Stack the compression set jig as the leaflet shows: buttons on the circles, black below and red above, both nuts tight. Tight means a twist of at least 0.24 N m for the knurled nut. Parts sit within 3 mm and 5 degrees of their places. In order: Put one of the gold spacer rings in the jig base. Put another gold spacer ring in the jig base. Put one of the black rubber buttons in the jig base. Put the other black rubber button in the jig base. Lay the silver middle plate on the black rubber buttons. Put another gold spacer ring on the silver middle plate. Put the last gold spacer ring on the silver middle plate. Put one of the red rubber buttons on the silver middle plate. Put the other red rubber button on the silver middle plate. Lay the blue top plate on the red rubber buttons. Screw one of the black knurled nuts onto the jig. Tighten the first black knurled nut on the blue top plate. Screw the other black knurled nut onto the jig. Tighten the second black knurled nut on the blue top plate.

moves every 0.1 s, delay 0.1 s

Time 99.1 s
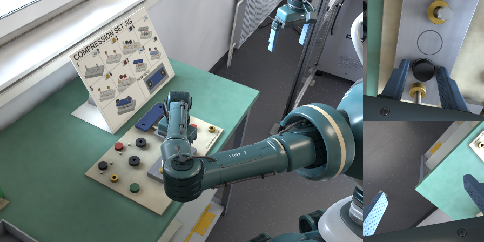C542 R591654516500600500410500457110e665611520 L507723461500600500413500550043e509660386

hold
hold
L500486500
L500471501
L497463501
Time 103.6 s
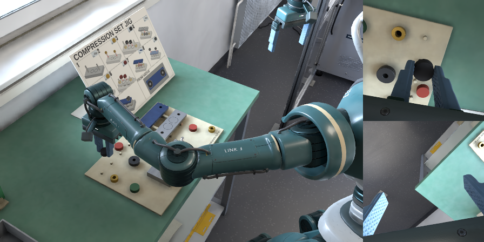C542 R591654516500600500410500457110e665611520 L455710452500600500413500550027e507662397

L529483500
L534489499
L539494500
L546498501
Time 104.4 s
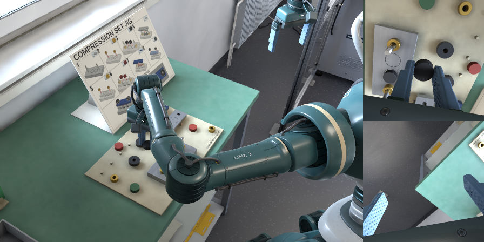C542 R591654516500600500410500457110e665611521 L491705453499600500413499550027e511654380

L536511500
L524520500
L514527500
L506529500
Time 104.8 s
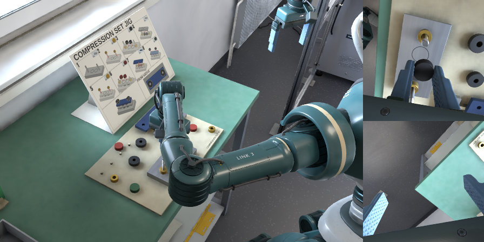C542 R591654516500600500410500457110e665611520 L502712453500600500413500550027e512653379

L503526500
L501517500
L500507500
hold
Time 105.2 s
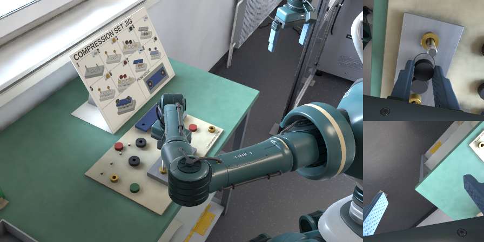C542 R591654516500600500410500457110e665611520 L503720453500600500413500550027e512654379

hold
L499505500
L499510499
L499510499
L500505500500500500516
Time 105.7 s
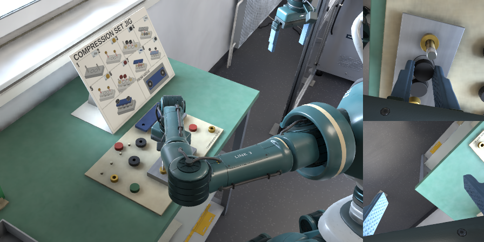C542 R591654516500600500410500457110e665611520 L502722453500600500413500550027e512654379

hold
hold
L500500500
hold
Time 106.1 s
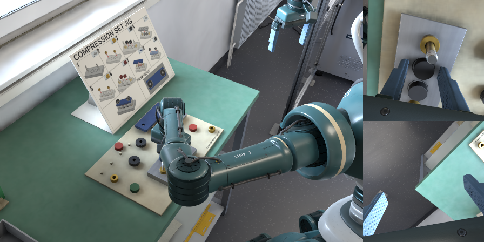C542 R591654516500600500410500457110e665611521 L502723453500600500413500550043e512654380

hold
L500486500
L500472501
L500464504
L500466509500500500519
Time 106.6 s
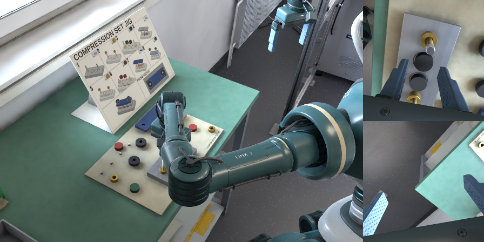C542 R591654516500600500410500457110e665611520 L502714453500600500413500550043e512653379

L500474519
L501484529e489517529
L502493541e488521542
L502499551e489521553
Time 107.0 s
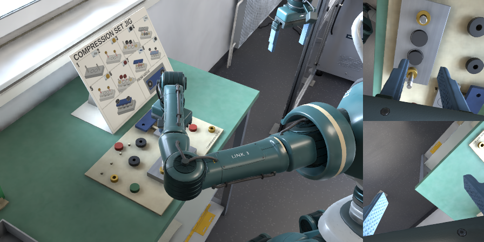C542 R591654516500600500410500457110e665610521 L502706465500600500413500550043e508659390

L503502556e493521559
L502502557e497515559
L502505552e501511554
L502509547e505512547
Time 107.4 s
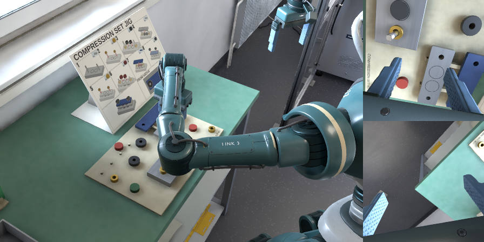C542 R591654516500600500410500457110e665611520 L503707488501600499413501550062e506666414

L502514538e506509536
L501519531e507510528
L500521519e505509517
L500520510
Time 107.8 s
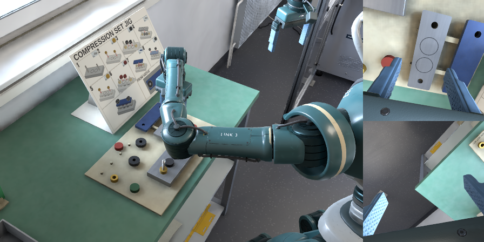C542 R591654516500600500410500457110e665610521 L504713501501600500413501550062e509670427

L500514503
L500505501
hold
hold
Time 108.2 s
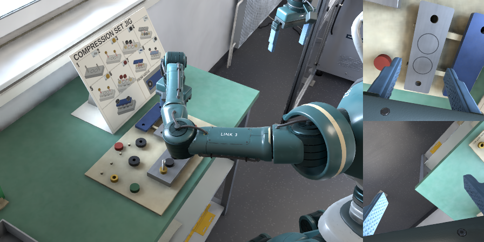C542 R591654516500600500410500457110e665611521 L504717502500600500413500550062e509671427

L500511500
L500521501
L500525501
L500519500
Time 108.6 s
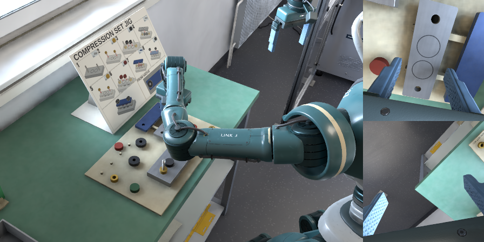C542 R591654516500600500410500457110e665611521 L504723502500600500413500550062e509674427

L501511500
hold
hold
L500500500500499500476
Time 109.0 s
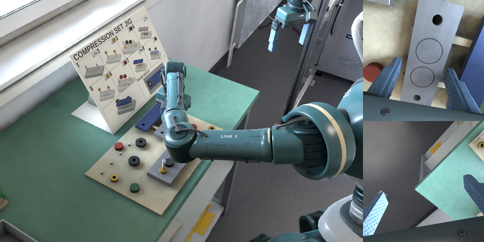C542 R591654516500600500410500457110e665611521 L504726502500600500413500550062e510675427

L500499500
hold
hold
hold
